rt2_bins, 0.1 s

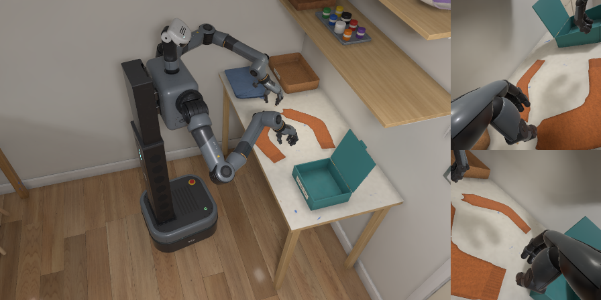R 505 -329 141, -1 -1 -100, 99 -10 -1, 28, tips 17 24 123, 26 69 124, 6 69 125, -15 69 121. L 602 -35 139, -1 -1 -100, -81 58 0, 38, tips 17 -19 124, 26 -74 125, 6 -74 124, -15 -74 121. Base. Camera -345 -1341 1482, 30 60 -74, 90 -43 2

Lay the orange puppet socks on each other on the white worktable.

0 128 128 128 128 128 128 181 128 128 128 128 128 128 128 128 128 128 128 128 128 128 128 128 128 128 153 128 128 128 128 128 128 128 128 128 128 128 128 128 128 128
